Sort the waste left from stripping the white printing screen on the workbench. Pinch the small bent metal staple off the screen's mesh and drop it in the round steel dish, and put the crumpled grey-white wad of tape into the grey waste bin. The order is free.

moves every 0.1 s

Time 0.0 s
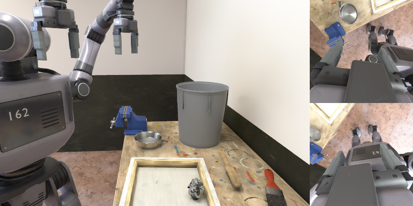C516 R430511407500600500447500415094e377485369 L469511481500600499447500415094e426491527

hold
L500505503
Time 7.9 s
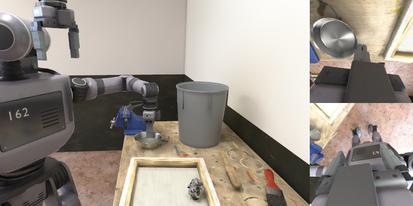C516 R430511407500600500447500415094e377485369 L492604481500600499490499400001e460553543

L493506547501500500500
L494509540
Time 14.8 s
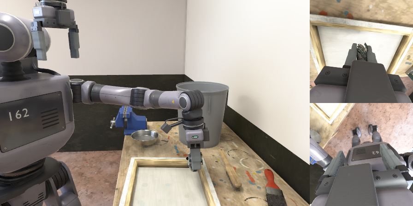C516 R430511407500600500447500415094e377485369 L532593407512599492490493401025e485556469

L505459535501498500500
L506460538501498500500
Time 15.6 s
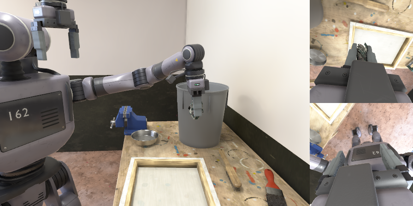C516 R430511407500600500447500415094e377485369 L537562438512599496496496400025e486538489

L507463540501497500500e492471516
L507465541501498500500e491474515
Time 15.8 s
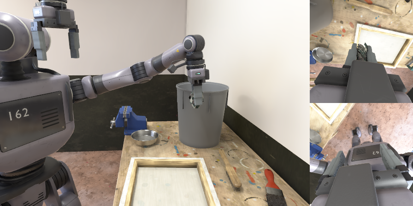C516 R430511407500600500447500415094e377485369 L538554446512599496499497400025e484532493

L507468544501498500500e490476514
L507473547501498499500e491480516
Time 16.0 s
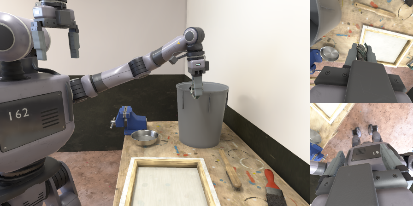C516 R430511407500600500447500415094e377485369 L540546458513599497500497400025e482527496

L507477549502498499500
L507483551502497500500
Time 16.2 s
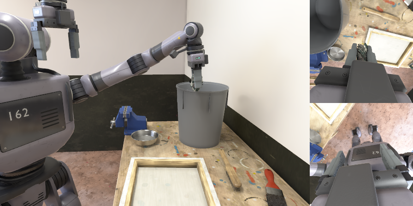C516 R430511407500600500447500415094e377485369 L542541469513599499502498400025e480524499

L508489553
L507495555501498500500
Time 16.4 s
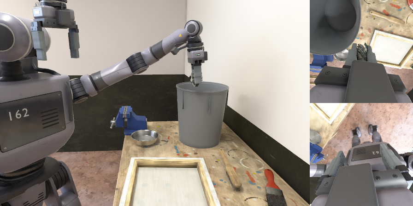C516 R430511407500600500447500415094e377485369 L543539480513599499503499400025e479523502

L507499554502497499500
L507504553502497499500
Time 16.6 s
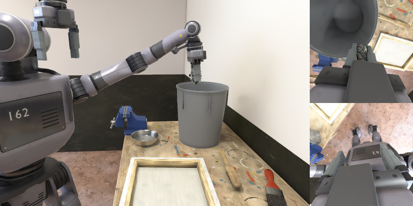C516 R430511407500600500447500415094e377485369 L545539492513599501506500400025e478523506

L506510551501498500500
L504520544501499502500
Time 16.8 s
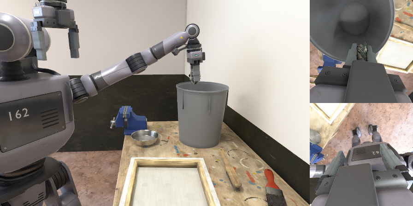C516 R430511407500600500447500415094e377485369 L546542502513599501507500400025e477524509

L503530534500499503500
L501538522500499505500
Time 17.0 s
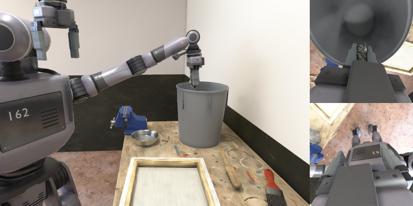C516 R430511407500600500447500415094e377485369 L547549509510599501508500400025e477527512

L500541513500500505500
L499542507499500506500
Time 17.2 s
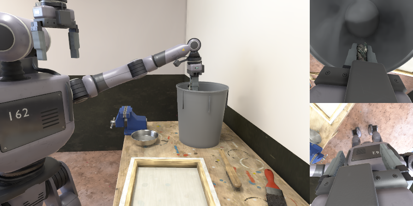C516 R430511407500600500447500415094e377485369 L547558511506600501507501400025e477531515

L498539504499500505500
L498530502499500504500
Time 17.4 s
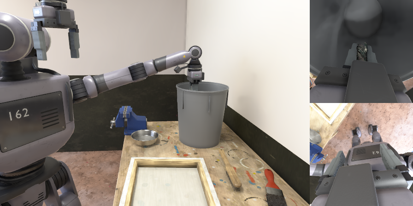C516 R430511407500600500447500415094e377485369 L547566512502600501507501400025e478535517

L499520501499500503500
L500510500
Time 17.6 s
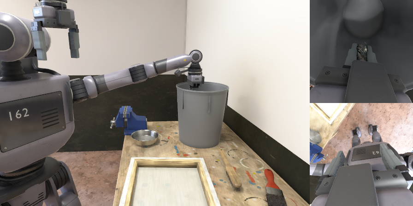C516 R430511407500600500447500415094e377485369 L547570512500600500507500400025e478537518

hold
L500500500
hold
L500500500500500500540
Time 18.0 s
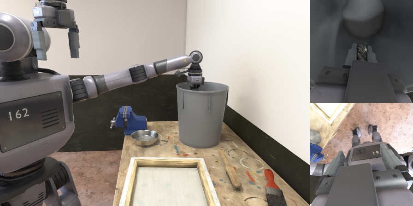C516 R430511407500600500447500415094e377485369 L547570512500600500507500400025e478537518

L500500500500500500540
L500500500500500500540
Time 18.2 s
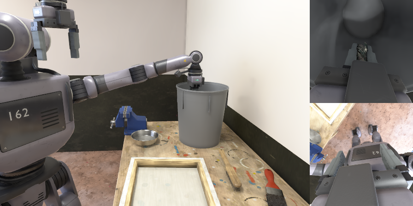C516 R430511407500600500447500415094e377485369 L547570512500600500507500400026e478537518

L500500500500500500540
L500500500500500500525
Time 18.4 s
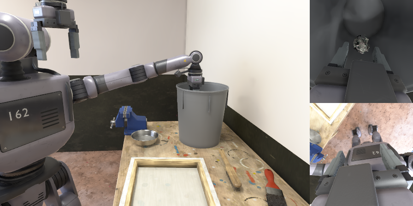C516 R430511407500600500447500415094e377485369 L547570512500600500507500400065e478537518

hold
L500498500
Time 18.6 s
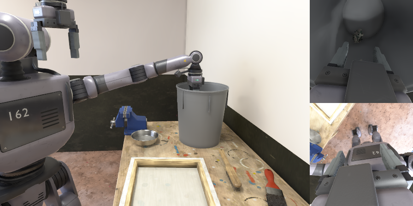C516 R430511407500600500447500415094e377485369 L547570512500600500507500400066e478537518

L499492500
L498484499
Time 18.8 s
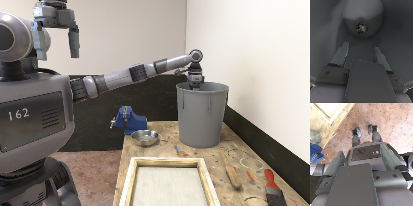C516 R430511407500600500447500415094e377485369 L546568512500600500507500400066e478537518

L496474499
L495465498
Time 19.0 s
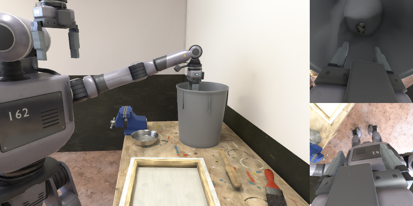C516 R430511407500600500447500415094e377485369 L545562512500600500508500400066e478534516

L492460497
L489459496e495472490
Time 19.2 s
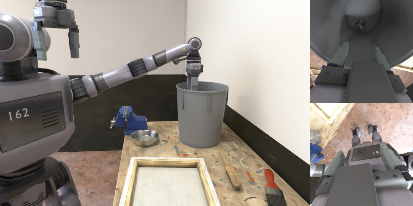C516 R430511407500600500447500415094e377485369 L543553511500600500508500400066e478530513

L486461496e489468496
L483464496e485469502
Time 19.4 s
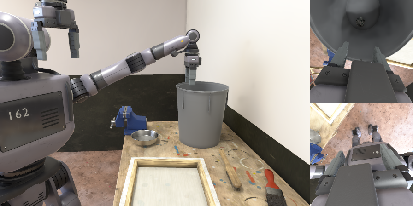C516 R430511407500600500447500415094e377485369 L540545510500600500508500400066e476523512

L484473497e487477504
L488483498e490485503
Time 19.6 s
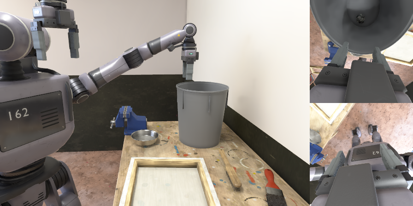C516 R430511407500600500447500415094e377485369 L537539510500600500508500400066e473518513

L493492499e494492502
hold
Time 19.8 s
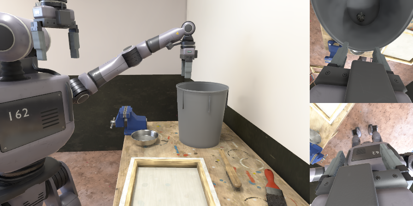C516 R430511407500600500447500415094e377485369 L535538510500600500508500400066e471516514

L500500500
hold
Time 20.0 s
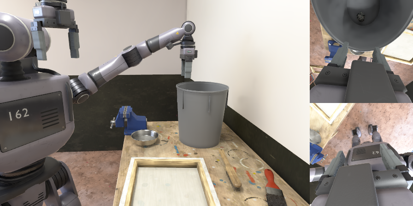C516 R430511407500600500447500415094e377485369 L536538510500600500508500400066e471516514

hold
hold
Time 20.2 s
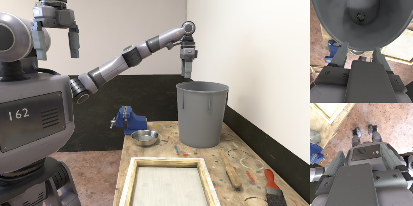C516 R430511407500600500447500415094e377485369 L536538509500600500508500400066e471516514

hold
hold
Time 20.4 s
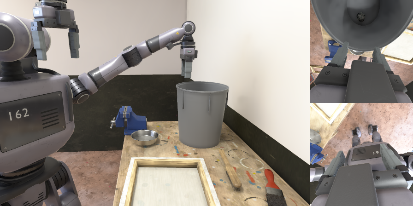C516 R430511407500600500447500415094e377485369 L536538509500600500508500400066e471516514

hold
hold
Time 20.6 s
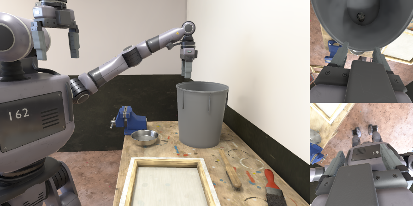C516 R430511407500600500447500415094e377485369 L536538509500600500508500400066e471516514

hold
hold
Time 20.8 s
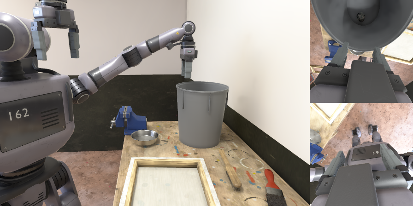C516 R430511407500600500447500415094e377485369 L536538509500600500508500400066e471516514

done
